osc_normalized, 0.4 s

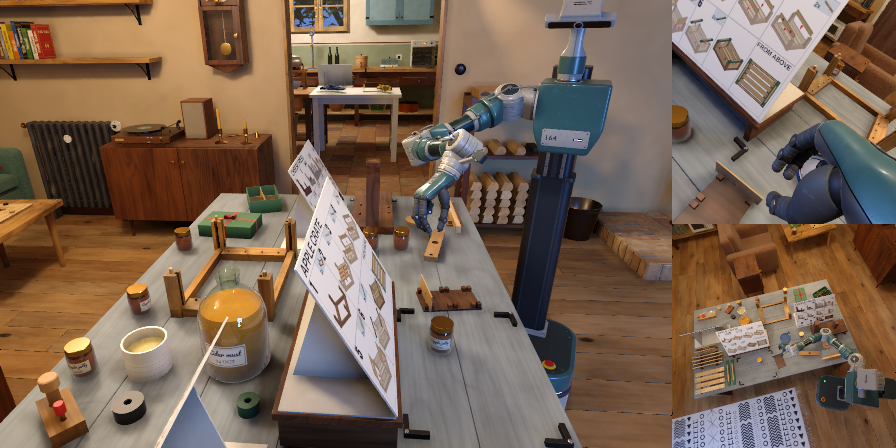R 644 -229 191, 19 18 -96, 70 -71 1, 20, tips 15 30 124, 24 64 125, 6 64 125, -10 40 66, -21 39 59. Base. Camera 1678 58 656, -80 -44 -40, -48 88 -1

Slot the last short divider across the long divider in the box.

[0.189, -0.021, -0.419, 0.008, 0.018, -0.307, 0.59, 0.000, 0.000, 0.000, 0.000, 0.000, 0.000, 0.000, 0.000, 0.000, 0.000, 0.000, 0.000, 0.000, 0.000, 0.000, 0.000, 0.000, 0.000]
